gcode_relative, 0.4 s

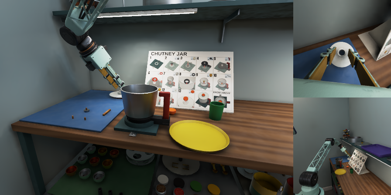R 1029 -396 74, -9 -61 -79, -99 14 0, 56. Camera 416 180 266, 55 -78 -30, -81 -58 1

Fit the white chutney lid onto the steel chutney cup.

G91 G1 X-1.5 Y-5.0 Z-7.7
